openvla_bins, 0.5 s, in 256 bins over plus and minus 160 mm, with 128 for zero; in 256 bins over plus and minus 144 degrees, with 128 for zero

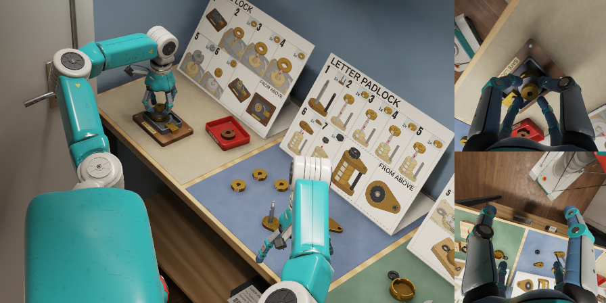R 136 205 1516, -7 76 65, -21 -64 74, 126, tips 0 -73 123, 72 0 123, 0 72 123, -72 0 123. L -192 -128 2147, -9 76 65, -62 -55 56, 38, tips 0 25 123, 25 0 123, 0 -26 123, -26 0 123. Base. Camera 2215, 7 -76 -65

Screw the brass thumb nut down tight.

128 128 128 128 128 128 255 128 128 128 128 128 128 128 128 128 128 128 128 128 128 128 132 90 95 54 128 123 128 124 128 128 128 132 127 133 128 128 128 128 128
